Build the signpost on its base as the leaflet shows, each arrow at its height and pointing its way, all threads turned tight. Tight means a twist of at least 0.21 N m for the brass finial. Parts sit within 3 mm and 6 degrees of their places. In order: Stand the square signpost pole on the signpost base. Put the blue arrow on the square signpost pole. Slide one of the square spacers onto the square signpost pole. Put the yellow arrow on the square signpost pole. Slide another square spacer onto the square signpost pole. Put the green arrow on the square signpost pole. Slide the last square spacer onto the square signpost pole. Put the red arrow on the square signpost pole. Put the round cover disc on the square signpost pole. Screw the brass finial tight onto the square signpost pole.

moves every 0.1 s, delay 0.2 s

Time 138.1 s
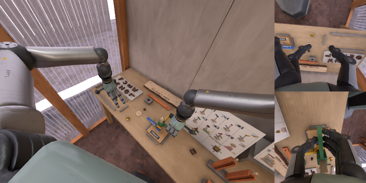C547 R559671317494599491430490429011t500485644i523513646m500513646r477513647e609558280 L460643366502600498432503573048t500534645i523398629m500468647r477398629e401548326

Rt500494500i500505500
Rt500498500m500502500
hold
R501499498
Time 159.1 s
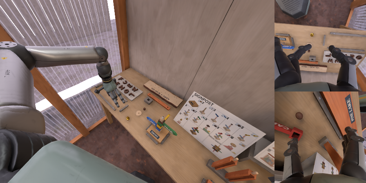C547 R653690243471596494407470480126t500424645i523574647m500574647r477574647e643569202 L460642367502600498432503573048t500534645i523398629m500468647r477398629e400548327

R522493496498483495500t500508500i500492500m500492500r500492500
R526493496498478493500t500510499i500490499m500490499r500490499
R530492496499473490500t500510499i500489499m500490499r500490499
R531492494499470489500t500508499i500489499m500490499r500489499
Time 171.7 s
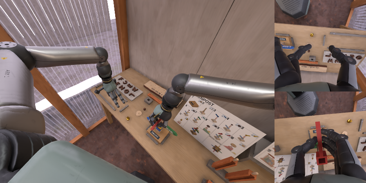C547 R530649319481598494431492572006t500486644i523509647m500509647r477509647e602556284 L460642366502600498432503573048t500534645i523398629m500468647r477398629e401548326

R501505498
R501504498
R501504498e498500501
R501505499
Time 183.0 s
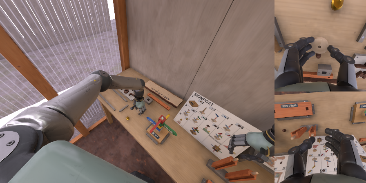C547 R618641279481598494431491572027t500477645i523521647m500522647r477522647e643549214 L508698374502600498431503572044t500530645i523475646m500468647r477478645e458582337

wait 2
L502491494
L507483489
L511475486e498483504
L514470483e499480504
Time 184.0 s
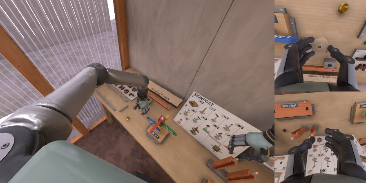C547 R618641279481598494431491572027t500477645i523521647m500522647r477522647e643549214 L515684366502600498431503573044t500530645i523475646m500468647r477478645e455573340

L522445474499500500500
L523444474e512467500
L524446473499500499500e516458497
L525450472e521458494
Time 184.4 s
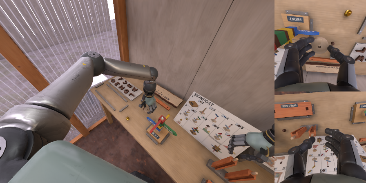C547 R618641279481598494431491572027t500477645i523521647m500522647r477522647e643549214 L524662356502600498431503572044t500530645i523475646m500468647r477478645e456561341

L526461470e524472493
L527473469499499500500e526480492
L525489472e529486491
L520503476e526497493
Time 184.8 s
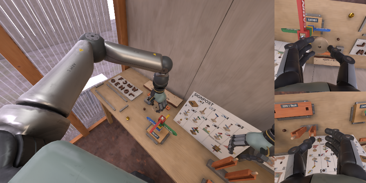C547 R618641280481598494431491572027t500477645i523521647m500522647r477522647e643549215 L537640342503600498431503572044t500530645i523475646m500468647r477478645e466542338

L512512485
L504515494
L499511498
L498504499
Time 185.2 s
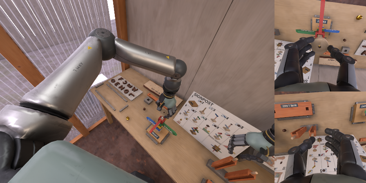C547 R618641280481598494431491572027t500477645i523521647m500522647r477522647e643549215 L544641334502600498430503572044t500530645i523475646m500468647r477478645e472542337

hold
hold
L497500498
L496502498
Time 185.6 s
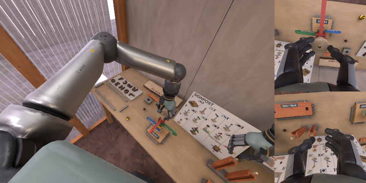C547 R618641280481598494431491572027t500477645i523521647m500522647r477522647e643549214 L545644333503600497430504572044t500530645i523475646m500468647r477478645e473544337

L495502498501500499500
L495502498
L496504498
L498506499
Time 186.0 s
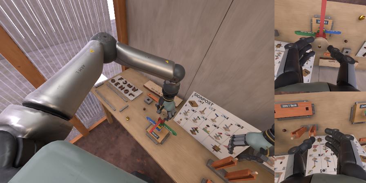C547 R618641280481598494431491572027t500477645i523521647m500522647r477522647e643549215 L544645332503600498430504572044t500530645i523475646m500468647r477478645e472544337

L499506499
L499505499
L499504499
L498504499
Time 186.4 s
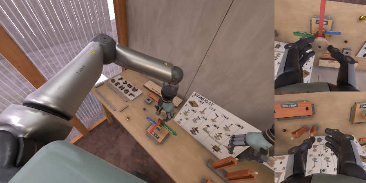C547 R618641280481598494431491572027t500477645i523521647m500522647r477522647e643549215 L543647332504600498430504572044t500530645i523475646m500468647r477478645e472546337

L498504499
L498505500
L498505500
L498506500
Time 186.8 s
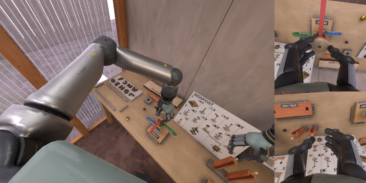C547 R618641280481598494431491572027t500477645i523521647m500522647r477522647e643549215 L543650332504600498430504572044t500530645i523475646m500468647r477478645e472548338

L498506499
L498506499
L498504499
L498502499
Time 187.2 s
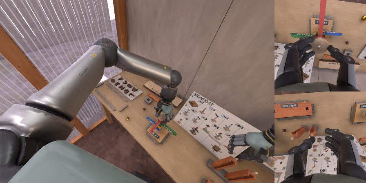C547 R618641280481598494431491572027t500477645i523521647m500522647r477522647e643549215 L543652332504600498430504572044t500530645i523475646m500468647r477478645e472549338

hold
hold
Lt500496499i500502499m500507499
L498501499t500501500i500500501m500500501
L498500499i500499500m500499500r500499500
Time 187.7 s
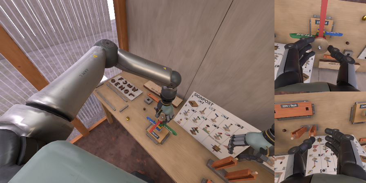C547 R618641280481598494431491572027t500477645i523521647m500522647r477522647e643549215 L543653332504600498430504572044t500530645i523476646m500468647r477478645e472550338

hold
Lt500501500i500499500m500499500r500498500
Li500498500m500499500r500498500
Lt500505500i500494500m500495500r500494500
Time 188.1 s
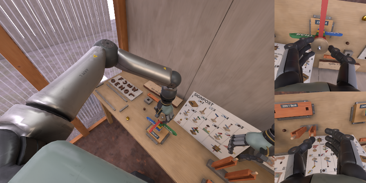C547 R618641280481598494431491572027t500477645i523521647m500522647r477522647e643549215 L543653332504600498430504572047t500531645i523475646m500466647r477477645e472550338

Lt500509500i500489500m500492499r500487501
Lt500512500i500486500m500490499r500484501
Lt500509500m500493500r500487501
Lm500497500r500492500
Lm500501500r500496500
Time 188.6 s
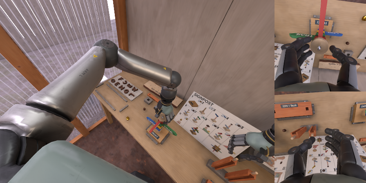C547 R618641280481598494431491572027t500477645i523521647m500522647r477522647e643549215 L543653332504600498430504572060t500538645i523466646m500460647r477467646e472550338

hold
hold
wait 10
L498489499
L496479500500499500500
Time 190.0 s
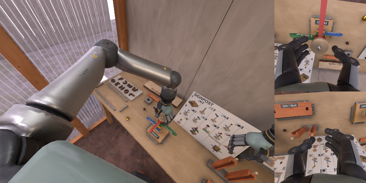C547 R618641280481598494431491572027t500477645i523521647m500522647r477522647e643549215 L543653332504600498430504572067t500543645i523459646m500458646r477459646e472550338

L488475503500494500500
L478476507500487500500e479486503
L469483510500476501500e474491504
L466491511499467501500e470500505
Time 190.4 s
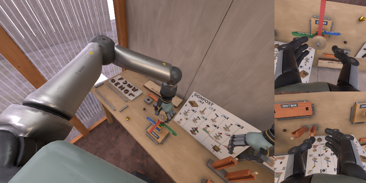C547 R618641280481598494431491572027t500477645i523521647m500522647r477522647e643549215 L540645333504600499426504567067t500543645i523459646m500458646r477459646e466544339

L466496511499464501500e471503504
L468498511500466501500e476495501
L474499509500474501500e481493500
L480498506499483501500e486497500
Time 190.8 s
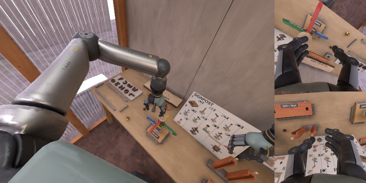C547 R618641280481598494431491572027t500477645i523521647m500522647r477522647e644549215 L528641338503600500405503531067t500543645i523459646m500458646r477459646e456544340

L488499503499491500500
L495500501500497500500
hold
hold
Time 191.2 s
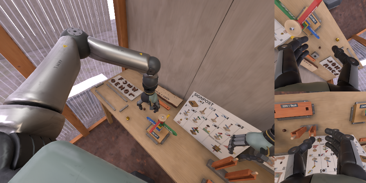C547 R618641280481598494431491572027t500477645i523521647m500522647r477522647e643549214 L520641342503600500400503503067t500543645i523459646m500458646r477459646e448542340

L498499499
hold
Li500499501r500499500
Lt500505502i500490502m500496501r500492501
Lt500513503i500471500m500485502r500474500
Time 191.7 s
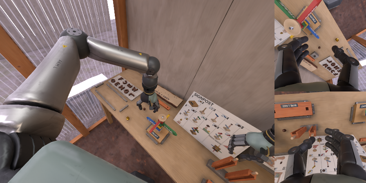C547 R618641280481598494431491572027t500477645i523521647m500522647r477522647e643549214 L519641342502600500400502503067t500543645i523459646m500458646r477459646e448542340

Lt500527502i500456493m500475502r500451491
Lt500526500i500454486m500473499r500456489
Lt500522498m500481498r500468486
Lt500511498i500485491r500484489
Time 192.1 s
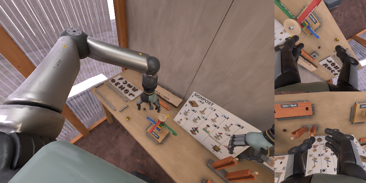C547 R618641280481598494431491572027t500477645i523521647m500522647r477522647e643549214 L519641342502600500400502503102t500559648i523426646m500440649r477425645e448542340

Lt500506498i500489492r500488491
hold
L498500500t500500499m500502500
L493506502t500496499m500505500
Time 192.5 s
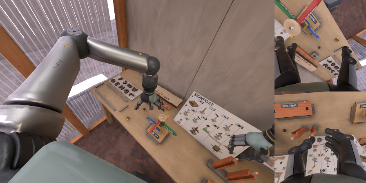C547 R618641280481598494431491572027t500477645i523521647m500522647r477522647e643549214 L519641342502600500400502503126t500574646i523402633m500426647r477400631e448542340

L487513505t500492500m500508500
L482518508t500490500m500510500
L478522511t500489500m500511500
L475526512t500491499m500511499
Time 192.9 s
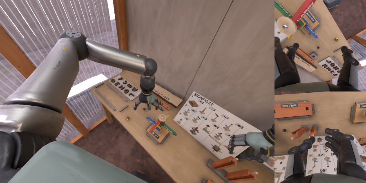C547 R618641280481598494431491572027t500477645i523521647m500522647r477522647e643549215 L515646344502600500400502503116t500568645i523398629m500434647r477397629e444545341

L471531513t500493499m500510499
L468535516t500494499m500510499
L464538518501500500500t500494500m500510500e481517499
L464538517t500493500m500511500e483517499
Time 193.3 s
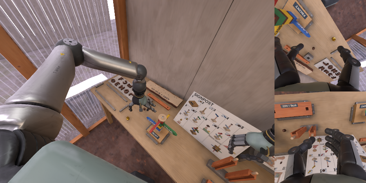C547 R618641280481598494431491572027t500477645i523521647m500522647r477522647e643549214 L506657350502600499400502503096t500559645i523398629m500446646r477397629e439550341

L466537517t500492500m500512500e487518499
L469535515t500491500m500512500e489521498
L473532512t500491500m500512500e487525496
L480528509t500491500m500505500e493524497
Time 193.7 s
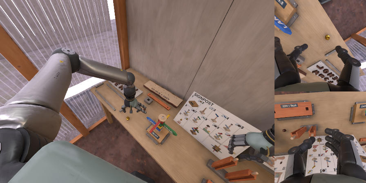C547 R618641280481598494431491572027t500477645i523521647m500522647r477522647e644549214 L492674358502600500400502503076t500552645i523398629m500459646r477397629e432558340

L484526507501500500500t500491500m500505500
L491520504t500491500m500503500
L497516501t500491500
L499509499t500498500m500501500
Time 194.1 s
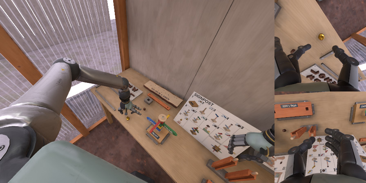C547 R618641279481598494431491572027t500477645i523521647m500522647r477522647e644549214 L484687362502600500400502502059t500543645i523398629m500467646r477397629e428568338

L500503499t500494499i500502502m500511498r500501501
L499500499t500499500i500499500m500501500r500501500
Lt500495500
Lt500495500i500501500m500503500
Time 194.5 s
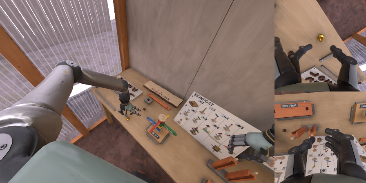C547 R618642280481598494431491572027t500477645i523521647m500522647r477522647e644549214 L484691362503600500400503502047t500537645i523398630m500472646r477397629e428570338

Lt500496500i500501500m500497501r500496496
Lt500498500i500498498r500496496
Lr500496496
Li500496496m500498500r500496496
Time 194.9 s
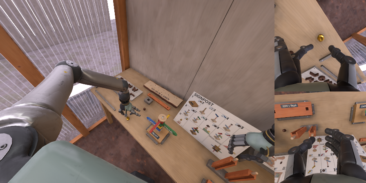C547 R618641280481598494431491572027t500477645i523521647m500522647r477522647e644549214 L484691362503600500400503502044t500533645i523401633m500471647r477401632e428571338

L500499499i500496496r500496496
Lr500496496
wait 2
L499508499
L500518499r500496496
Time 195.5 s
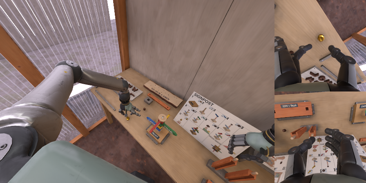C547 R618641280481598494431491572027t500477645i523521647m500522647r477522647e644549214 L484691362503600500400503502046t500533645i523400632m500469647r477402633e429570338

L500524498
L500525499t500498500i500497497m500502500
L499523499t500497499i500497498m500504499
L499520499501501500500t500494499i500499499m500510498r500498498
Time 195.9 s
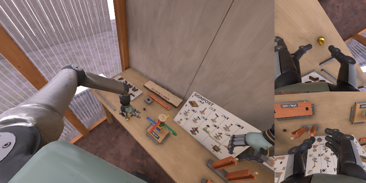C547 R618641280481598494431491572027t500477645i523521647m500522647r477522647e644549214 L485699362503600500400503502046t500533645i523400632m500469647r477402633e431575338

L499515499t500499500i500497497m500502500r500495496
L499511499m500498501r500496496
L499506500m500496501r500496497
Lr500496496
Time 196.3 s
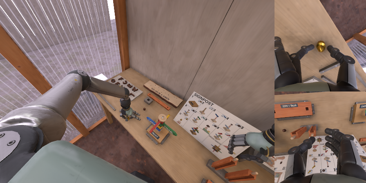C547 R618641280481598494431491572027t500477645i523521647m500522647r477522647e644549214 L484707362502600500400502503037t500529644i523399630m500475646r477402633e434581337

hold
hold
L499501499
L499502499
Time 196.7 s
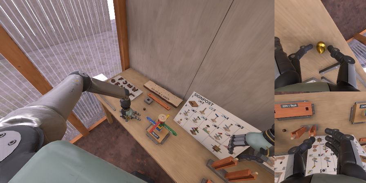C547 R618641280481598494431491572027t500477645i523521647m500522647r477522647e644549214 L485708362502600500400502503041t500530645i523397629m500472647r477398630e435582337

hold
L499502499
hold
Lt500501501
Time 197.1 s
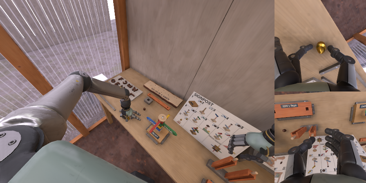C547 R618642280481598494431491572027t500477645i523521647m500522647r477522647e644549215 L485708362502600500400502503041t500530645i523397629m500471647r477397629e435583337

hold
L499500499
L499499499t500499501m500502500
Lt500495500m500505500
Lt500492500m500509500
Lt500489500m500511500
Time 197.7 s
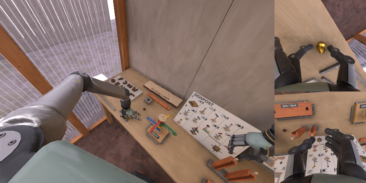C547 R618642280481598494431491572027t500477645i523521647m500522647r477522647e644549214 L485708362502600500400502503039t500530645i523397629m500473647r477397629e435582337

Lt500497499m500503499r500500501
Lt500492498i500503503m500510497r500503503
Lt500487495i500506505m500517493r500506505
Lt500483494m500523491r500508507
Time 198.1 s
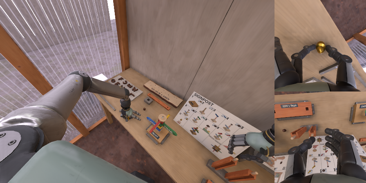C547 R618641280481598494431491572027t500477645i523521647m500522647r477522647e644549214 L485708362502600500400502503025t500523645i523398629m500481646r477397629e435582337

L499499499i500506505m500521491r500507506
L499496499i500506505m500522491r500505504
L499492499i500507505r500504503
L500489499i500507505r500504502
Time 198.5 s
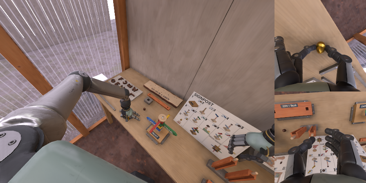C547 R618641279481598494431491572027t500477645i523521647m500522647r477522647e644549214 L485708362502600500400502503020t500521644i523404634m500483645r477406637e435582337

L500487499i500506504r500503502
L499485500i500506504
L499484499r500504502
L500485499
